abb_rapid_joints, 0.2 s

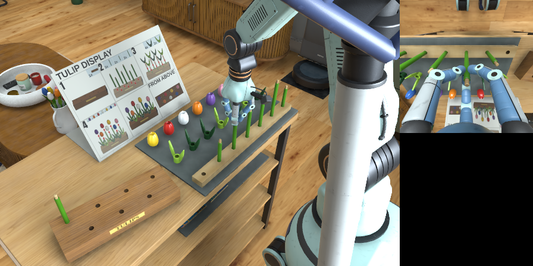R joints 13 4 128 4 38 -75, 324 -81 152, 0 0 -100, 52 86 0, 6, tips 0 -10 146, 10 6 146, -10 5 146. Torso joints 216. Base. Camera -118 590 833, 48 -55 -68, -76 -65 0
MoveAbsJ [13.5,4.2,128.2,3.5,38.0,-75.0], vmax, fine, tool0;
g_MoveTo 5.8;
Set_thumb [0.0,-10.0,145.9];
Set_index [10.0,5.6,146.3];
Set_middle [-9.9,5.3,146.4];
Set_torso [215.8];
Set_base [0.0,0.0,0.0];

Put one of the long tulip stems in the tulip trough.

MoveAbsJ [13.4,2.2,127.2,3.3,41.0,-74.7], vmax, fine, tool0;
g_MoveTo 2.5;
Set_thumb [0.0,5.0,137.1];
Set_index [-10.0,-5.5,132.4];
Set_middle [10.2,-5.9,132.4];
Set_base [-0.1,-0.2,0.0];
